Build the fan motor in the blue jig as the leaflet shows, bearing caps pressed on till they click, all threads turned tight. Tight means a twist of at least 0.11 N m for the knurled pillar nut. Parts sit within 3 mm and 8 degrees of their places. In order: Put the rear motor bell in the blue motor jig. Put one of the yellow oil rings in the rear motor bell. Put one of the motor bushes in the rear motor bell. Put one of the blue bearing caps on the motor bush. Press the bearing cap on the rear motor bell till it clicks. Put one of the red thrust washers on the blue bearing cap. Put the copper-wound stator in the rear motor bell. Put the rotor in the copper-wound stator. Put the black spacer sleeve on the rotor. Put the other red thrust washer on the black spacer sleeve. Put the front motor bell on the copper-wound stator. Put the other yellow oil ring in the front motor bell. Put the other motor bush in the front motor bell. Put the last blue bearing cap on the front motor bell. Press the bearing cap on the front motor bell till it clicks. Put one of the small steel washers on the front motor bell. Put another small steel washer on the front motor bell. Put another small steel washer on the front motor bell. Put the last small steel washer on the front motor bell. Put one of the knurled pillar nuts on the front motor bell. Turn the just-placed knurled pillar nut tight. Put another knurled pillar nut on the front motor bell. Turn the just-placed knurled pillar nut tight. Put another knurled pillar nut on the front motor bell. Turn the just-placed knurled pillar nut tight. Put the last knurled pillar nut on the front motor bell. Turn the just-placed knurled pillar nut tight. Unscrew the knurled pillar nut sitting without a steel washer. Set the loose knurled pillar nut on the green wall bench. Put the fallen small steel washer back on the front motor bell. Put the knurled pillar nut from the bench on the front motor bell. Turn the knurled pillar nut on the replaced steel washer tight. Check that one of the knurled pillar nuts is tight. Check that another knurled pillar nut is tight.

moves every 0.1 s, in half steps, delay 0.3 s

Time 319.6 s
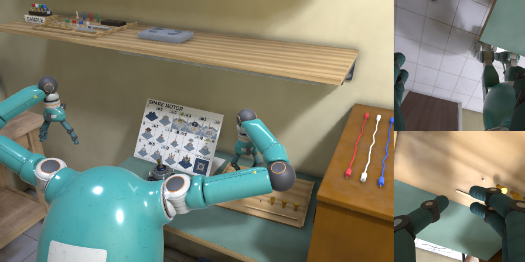C528 R560711551505600500599495512026t500478645i512521647m488521647e568667481 L362685577500600500598500479126t500575645i512426647m488426647e305662544

R604536464501496499500
R598538466
R584536471499496499500
R571532477
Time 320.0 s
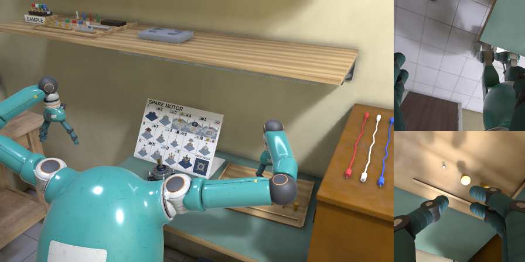C528 R583719544504600500599496515026t500478645i512521647m488521647e567670472 L362685577500600500598500479126t500575645i512426647m488426647e305662544

R554532482e501508499
R539532487501498499500
R523524493
hold
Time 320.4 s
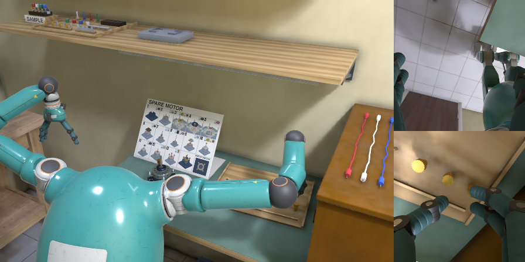C528 R597726539505600500599495516026t500478645i512521647m488521647e567671470 L362685577500600500598500479126t500575645i512426647m488426647e305662544

hold
hold
R500500500
R500502500
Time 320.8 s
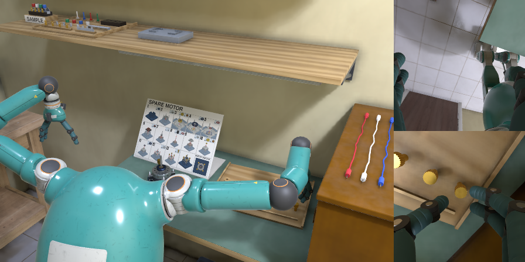C528 R599728538505600500598495517026t500478645i512521647m488521647e567672470 L362685577500600500598500479126t500575645i512426647m488426647e305662544

R501516501
R501530504
R501532504
R501526501
R500514500
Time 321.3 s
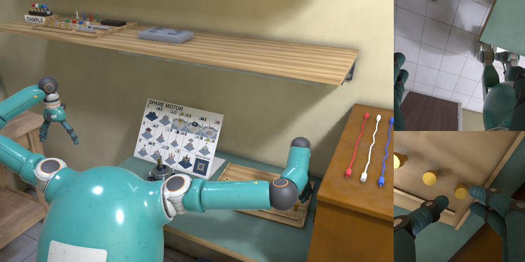C528 R599732539505600500598495517026t500478645i512521647m488521647e567671470 L362685577500600500598500479126t500575645i512426647m488426647e305662544

hold
hold
Rt500504500i500495500m500496500
Rt500505500m500495500
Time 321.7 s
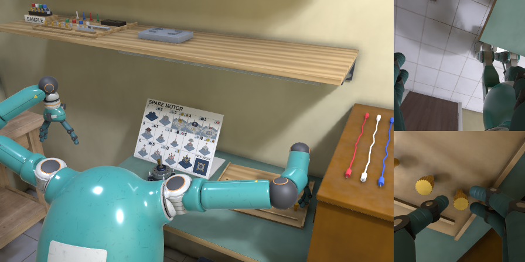C528 R599735539505600500598495517026t500478645i512521647m488521647e567671471 L362685577500600500598500479126t500575645i512426647m488426647e305662544

Rt500505500i500494500m500495500
Rt500505500i500494500m500495500
Rt500505500i500494500m500495500
Rt500505500i500494500m500495500
Rt500501500i500494500m500499500
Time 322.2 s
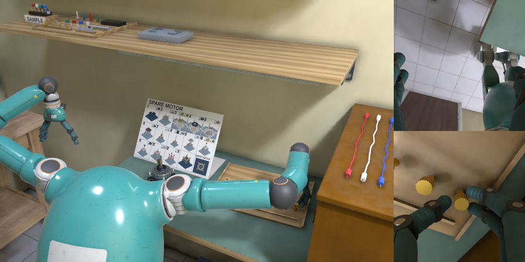C528 R599735539505600500598495517015t500483645i512514647m488515647e567671471 L362685577500600500598500479126t500575645i512426647m488426647e305662544

Rt500502499i500498499m500498499
Rt500505498i500497498m500495498
Rt500507497i500496498m500494498
Ri500496498m500495498
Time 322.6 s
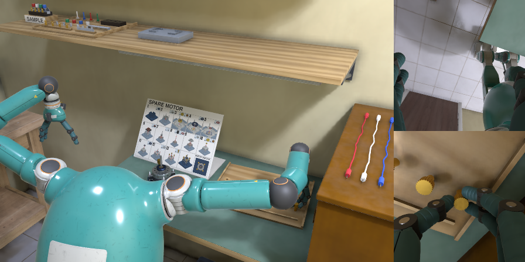C528 R599735539505600500598495517010t500485646i512510648m488514647e567671471 L362685577500600500598500479126t500575645i512426647m488426647e305662544

Rt500507497m500495498
Ri500496498
Rm500494498
hold
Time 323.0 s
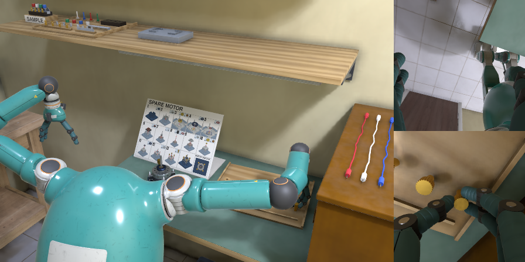C528 R599735539505600500598495517008t500487645i512510647m488513647e567671471 L362685577500600500598500479126t500575645i512426647m488426647e305662544

R500496500
R497476503
R490454506
R468440521500496500500i500496499
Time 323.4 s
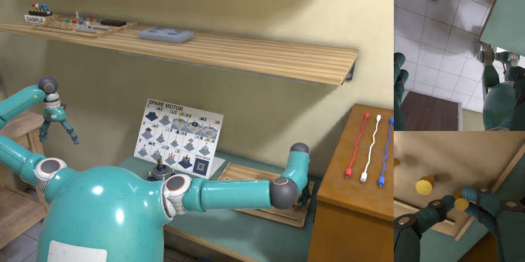C528 R599734539505600500598495517008t500487645i512510646m488513647e567671471 L362685577500600500598500479126t500575645i512426647m488426647e305662544

R443438535500494500500t500507497i500495498m500493497
R421444546500492500500t500508497
R406452551499490501500m500492497
R396460552499488501500i500495498
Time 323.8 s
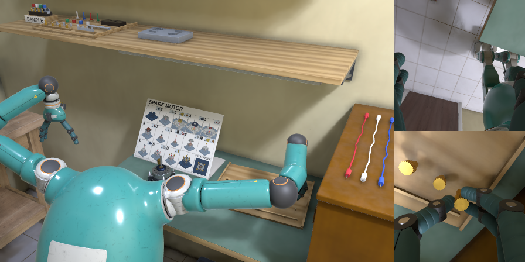C528 R592723543505600501598495519008t500487645i512510646m488513647e567670472 L362685577500600500598500479126t500575645i512426647m488426647e305662544

R394466549501488501500
R391470543501490501500
R387472538500490500500
R384476535500488500500
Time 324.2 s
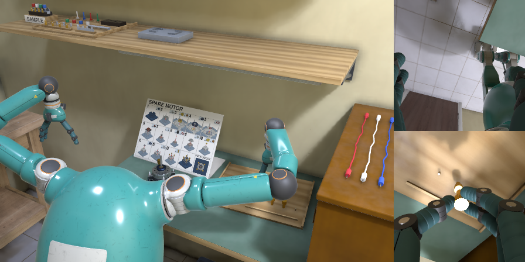C528 R571714554505600501596495527007t500487645i512509646m488513646e568667480 L362685577500600500598500479126t500575645i512426647m488426647e305662544

R385478533501488501500
R382480527501488501500e491474559
R380484521499488501500e486468563
R380484515500488500500e480466565
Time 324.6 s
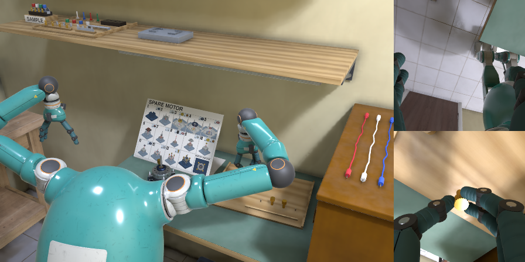C528 R543709562505600502593494536007t500487645i512509646m488513646e567664491 L362685577500600500598500479126t500575645i512426647m488426647e305662544

R380488513501490501500
R379488508500490503500
R379490503500488503500
R378492498501488501500e455460572
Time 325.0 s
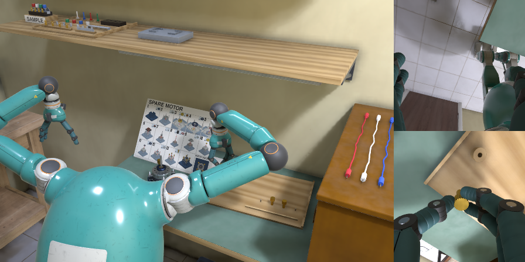C528 R520706565505600502590494543007t500487645i512509646m488513646e563657506 L362685577500600500598500479126t500575645i512426647m488426647e305662544

R380496494501488501500e446458572
R385500487500488500500e442464570
R393502485499490501500e439468564
R406506484500492503500
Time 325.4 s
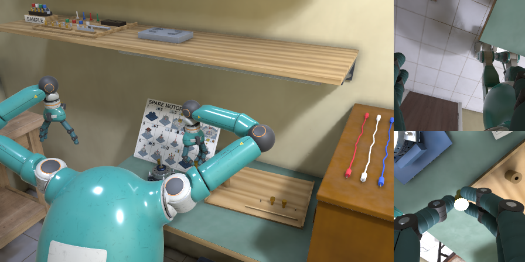C528 R494704564505600502586494551007t500487645i512509646m488513646e553648523 L362685577500600500598500479126t500575645i512426647m488426647e305662544

R423510485500492503500
R444518488
R461520492501496501500
R480514496
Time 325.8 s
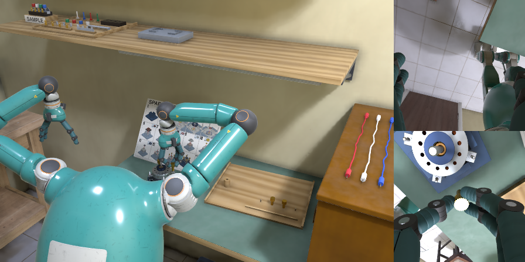C528 R472706560504600502582495557007t500487645i512509646m488513646e541643535 L362685577500600500598500479126t500575645i512426647m488426647e305662544

hold
hold
hold
hold
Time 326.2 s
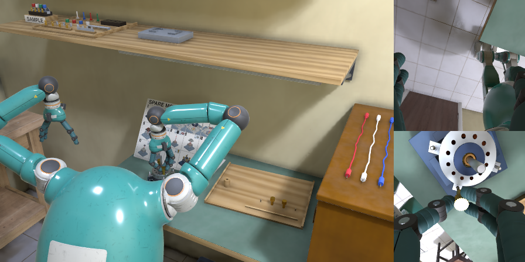C528 R468708559504600503581495558007t500487645i512509646m488513646e537642539 L362685577500600500598500479126t500575645i512426647m488426647e305662544

R499504499
R499508499
R499510499
R500510500
R500510500
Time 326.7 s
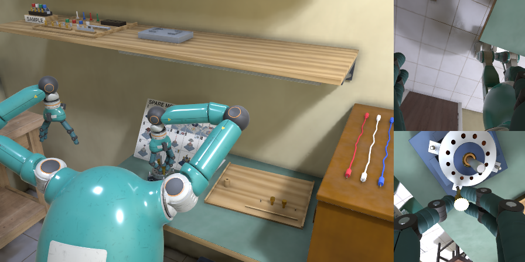C528 R468709559504600503581495558007t500487645i512509646m488513646e537643539 L362685577500600500598500479126t500575645i512426647m488426647e305662544

R500510500
R500510500
R500510500
R500510500
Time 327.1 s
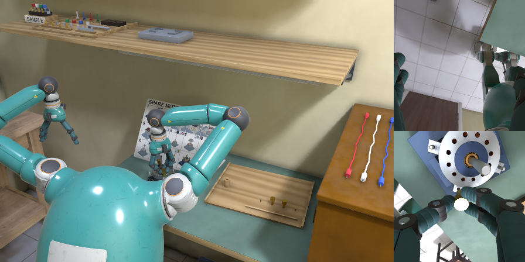C528 R468711559504600503581495558007t500487645i512509646m488513646e537644540 L362685577500600500598500479126t500575645i512426647m488426647e305662544

R500510500e497498500
hold
R500500500
hold
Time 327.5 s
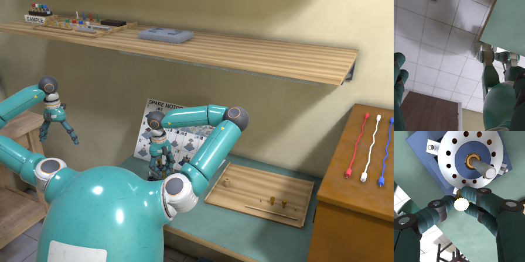C528 R468713559504600503581495558007t500487645i512509646m488512646e537644540 L362685577500600500598500479126t500575645i512426647m488426647e305662544

hold
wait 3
R503500500515544511500t500510496m500491497
R504500499526582520500t500512495i500493498m500489496
R503500500520564517500t500513495
